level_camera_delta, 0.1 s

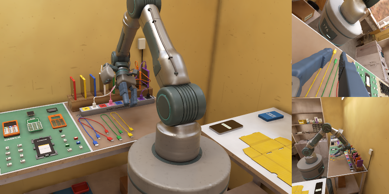R -67 503 1118, 20 58 -79, -74 -44 -51, 24. Base. Camera 622, 1 39 92, 100 -3 0

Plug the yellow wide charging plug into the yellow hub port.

R499520471494502481500 B500500500
